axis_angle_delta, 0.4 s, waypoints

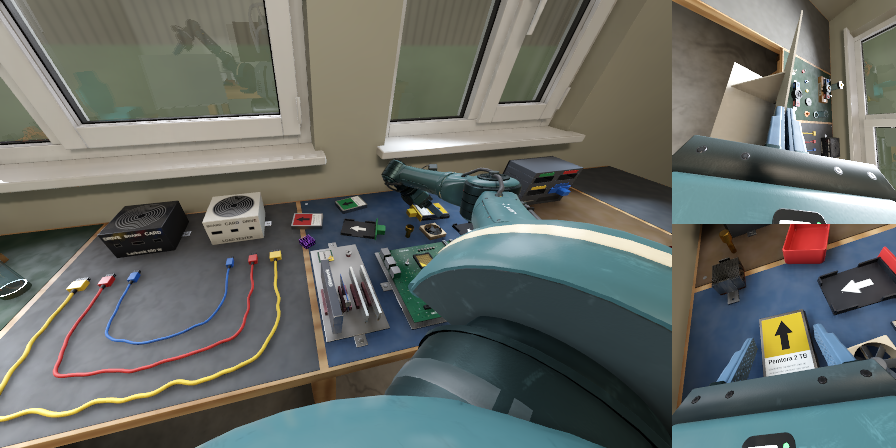R 359 -741 32, -42 -64 -65, -84 55 0, 80. L 245 545 437, 71 27 -65, 66 -56 50, 2. Base. Head -42 38. Camera 94 -57 463, 59 -52 -62, -67 -75 0

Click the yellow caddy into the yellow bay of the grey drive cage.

right position: 1.8 2.8 3.6; rotation: -0.90 0.44 0.02 1.9; gripper: 4.4
left position: 0.0 0.0 0.1; rotation: -0.65 -0.76 -0.02 0.3; gripper: 0.0
